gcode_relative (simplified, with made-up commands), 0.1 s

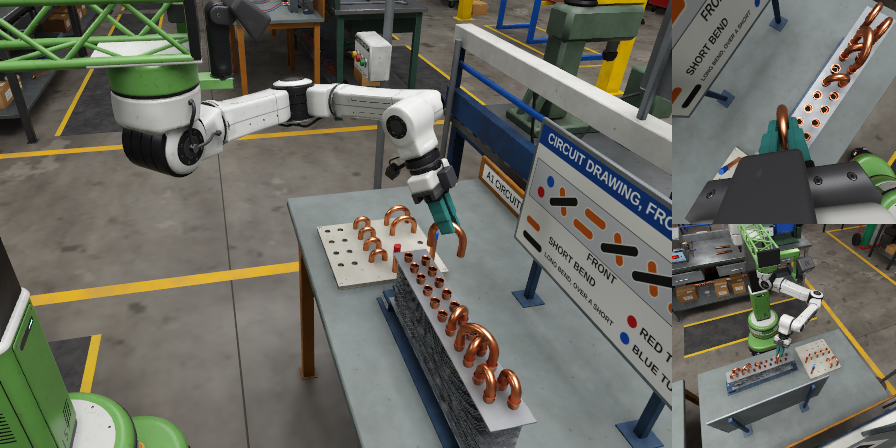R 846 -102 294, 35 -35 -87, -72 -70 0, 15. Base. Camera 425 -890 856, 20 81 -55, 97 -22 2

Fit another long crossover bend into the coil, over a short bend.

G91 G1 X-4.8 Y-23.7 Z0.7 A0.0 B-0.2 C-2.8 S0.0
